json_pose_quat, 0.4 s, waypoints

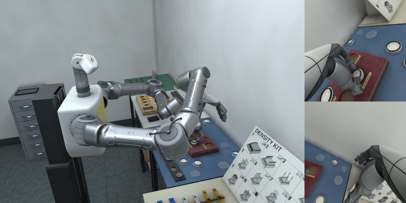R 647 -115 274, 0 0 -100, 100 0 0, 104, tips 9 -10 133, 25 112 135, 7 113 135, -11 113 131. L 608 42 54, 1 -1 -100, -93 37 -1, 11, tips 16 -31 123, 18 -70 124, 7 -48 68, -11 -46 60. Base. Camera 336 -1167 851, 4 91 -40, 100 -7 -6
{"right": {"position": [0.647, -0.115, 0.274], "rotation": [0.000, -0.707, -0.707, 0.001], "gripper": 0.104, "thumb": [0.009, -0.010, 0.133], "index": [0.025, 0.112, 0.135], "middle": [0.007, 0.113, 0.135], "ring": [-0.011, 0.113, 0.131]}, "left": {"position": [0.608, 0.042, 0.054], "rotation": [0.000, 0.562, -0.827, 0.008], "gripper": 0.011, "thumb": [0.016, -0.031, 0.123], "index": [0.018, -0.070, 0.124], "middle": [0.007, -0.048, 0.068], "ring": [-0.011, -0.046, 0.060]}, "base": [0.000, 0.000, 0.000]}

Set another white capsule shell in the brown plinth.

{"right": {"position": [0.647, -0.116, 0.274], "rotation": [0.001, -0.707, -0.707, 0.002]}, "left": {"position": [0.609, 0.040, 0.041], "rotation": [0.000, 0.563, -0.827, 0.007], "gripper": 0.000, "thumb": [0.018, -0.040, 0.120], "index": [0.019, -0.062, 0.120], "middle": [0.007, -0.048, 0.069], "ring": [-0.011, -0.045, 0.061]}}
